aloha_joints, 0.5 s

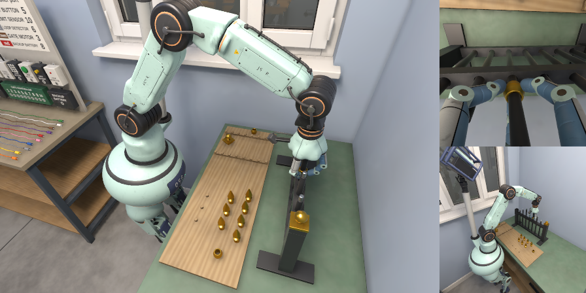R joints 7 25 87 6 60 -70, 542 -42 259, 6 7 -100, 48 87 9, 23, tips 0 -18 146, 18 10 146, -17 10 146. Torso joints 304. Base. Camera 488 -555 787, -27 70 -67, 95 32 -5
[0.114, 0.430, 1.520, 0.104, 1.046, -1.228, 0.16, 0.000, -0.018, 0.146, 0.018, 0.010, 0.146, -0.017, 0.010, 0.146, 0.304, 0.000, 0.000, 0.000]

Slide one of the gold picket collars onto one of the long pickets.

[0.114, 0.434, 1.527, 0.104, 1.033, -1.228, 0.06, 0.000, -0.014, 0.144, 0.011, 0.006, 0.143, -0.011, 0.007, 0.143, 0.304, 0.000, 0.000, 0.000]
